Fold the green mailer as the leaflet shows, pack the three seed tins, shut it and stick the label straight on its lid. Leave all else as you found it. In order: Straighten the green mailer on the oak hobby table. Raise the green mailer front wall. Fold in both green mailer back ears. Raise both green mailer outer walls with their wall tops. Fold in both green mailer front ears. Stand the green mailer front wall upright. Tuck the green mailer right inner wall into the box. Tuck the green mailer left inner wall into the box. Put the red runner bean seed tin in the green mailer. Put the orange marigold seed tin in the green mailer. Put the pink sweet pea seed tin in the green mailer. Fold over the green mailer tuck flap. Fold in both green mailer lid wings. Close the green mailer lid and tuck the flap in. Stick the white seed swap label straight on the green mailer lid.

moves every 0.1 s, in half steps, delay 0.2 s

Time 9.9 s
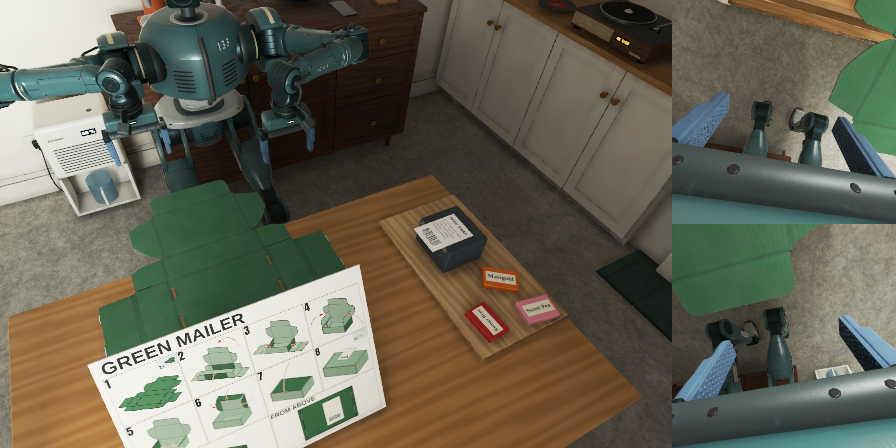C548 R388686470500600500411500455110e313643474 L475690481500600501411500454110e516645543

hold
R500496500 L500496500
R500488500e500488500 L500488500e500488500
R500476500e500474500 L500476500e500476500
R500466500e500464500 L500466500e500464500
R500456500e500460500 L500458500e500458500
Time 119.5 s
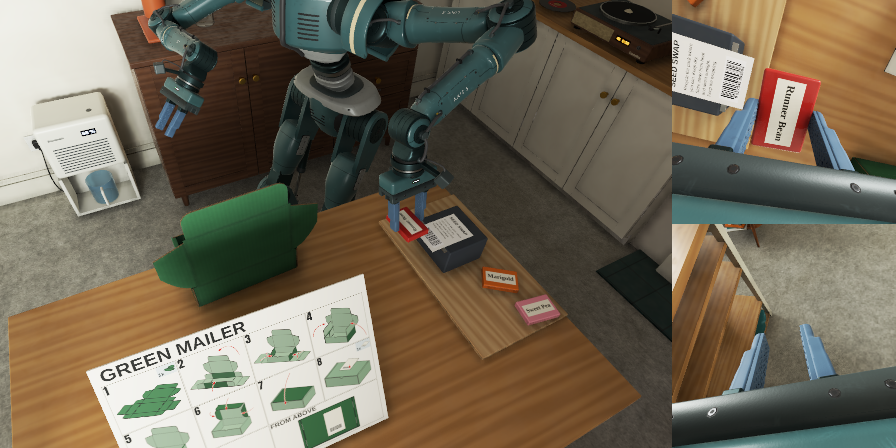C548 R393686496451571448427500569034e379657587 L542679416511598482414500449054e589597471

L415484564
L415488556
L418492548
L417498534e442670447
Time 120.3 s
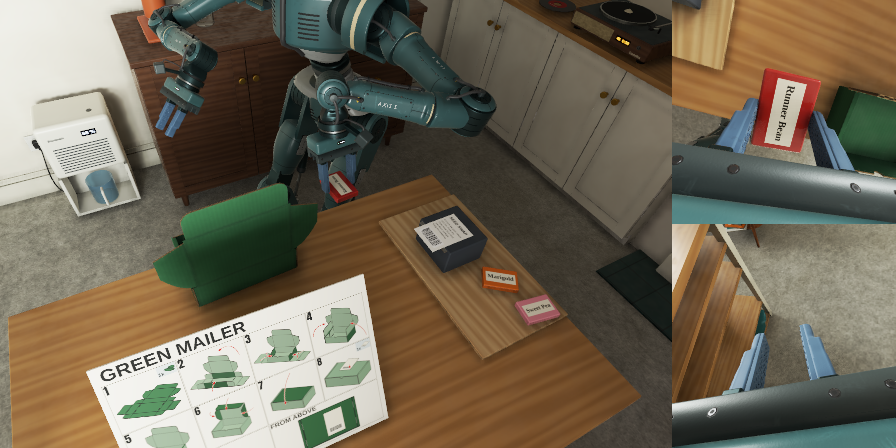C548 R393686495451571448427500569034e379657587 L505675437511598482414500449054e575635455

L398520470e405502464
L402522459e412490471
L403524455e415480476
L406526452500502502500e413488484
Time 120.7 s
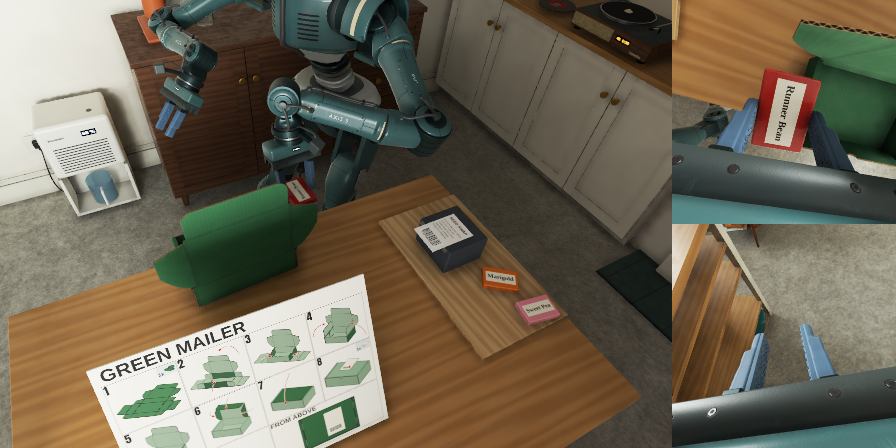C548 R393686496451571449427500569034e379657587 L482678433511598482414501449054e551642446

L406528450e412498492
L406530452
L406528450
L406528450500502502500
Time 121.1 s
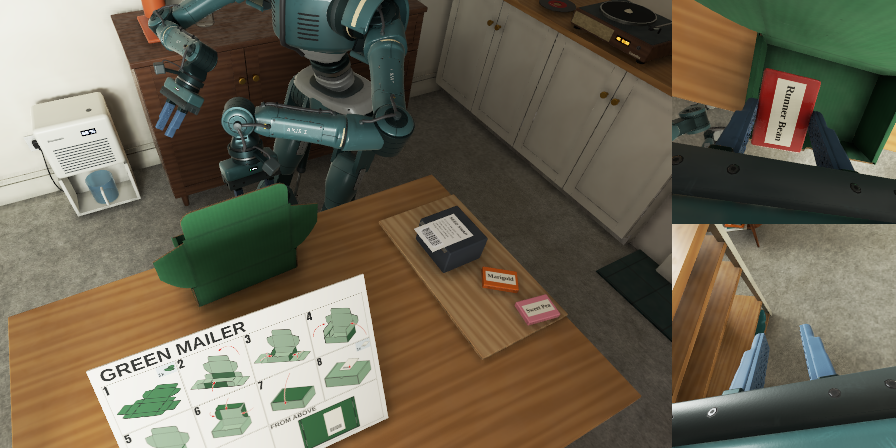C548 R393686496451571449427500569034e379657587 L462684422511598482413501450054e532640442

L406528452
L424524462
L464514478
L493508492
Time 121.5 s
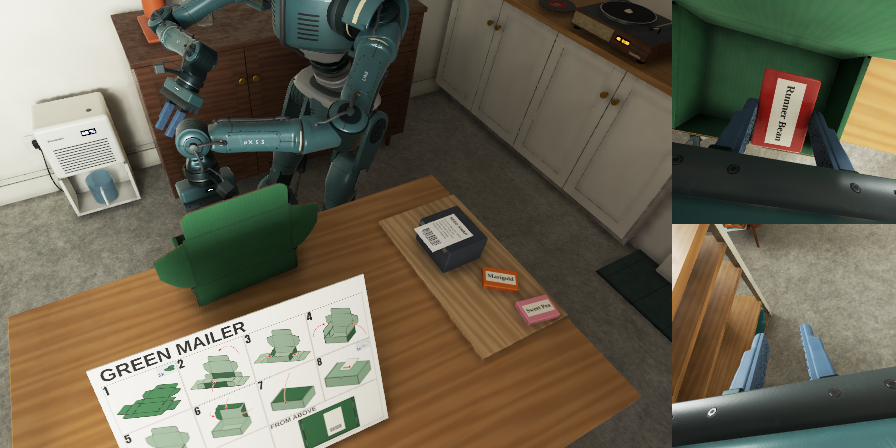C548 R393686496451571449427500569034e379657587 L441689412511598482413501451054e509640445

hold
L502502498502500500500
hold
hold
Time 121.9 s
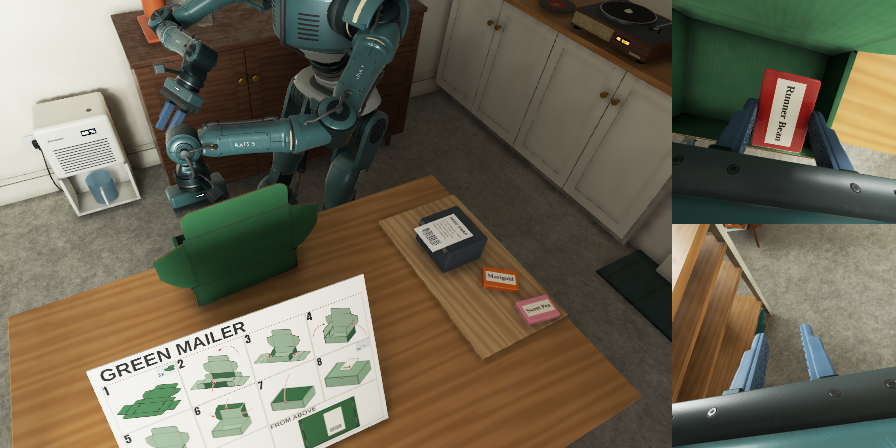C548 R393686496451571448427500569034e379657587 L439690411510598481413500451054e503640447

L501540496
L501576494
L501590494
L498580498
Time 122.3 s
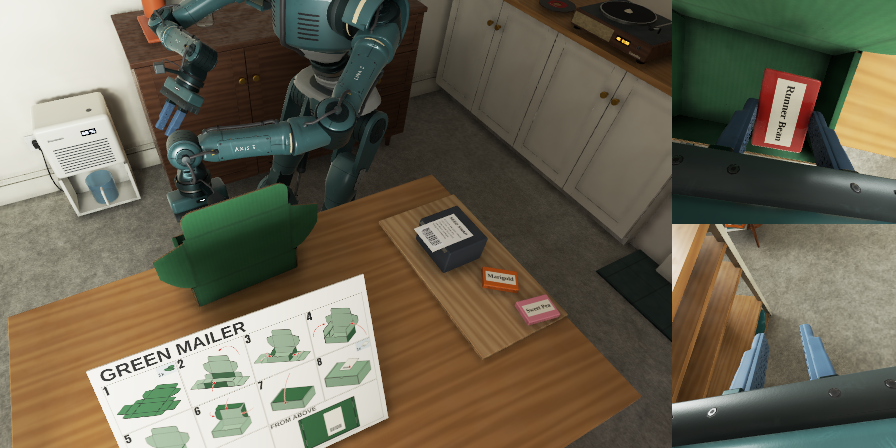C548 R393686496451571448427500569034e379657587 L439696410510598482413500451054e503641447

L495562497
L491544496
L489534494
L491530496500502500510
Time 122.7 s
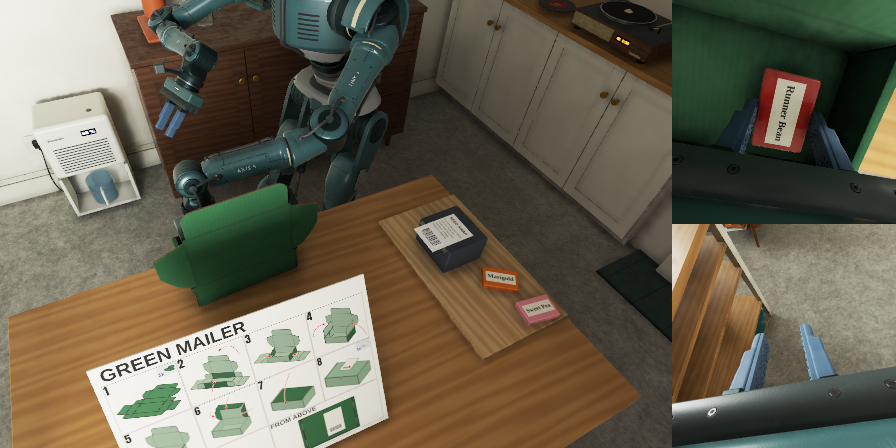C548 R393686496451571448427500569034e379657587 L438711409510598482413500451054e500647451

L495516497500500500507
hold
hold
hold
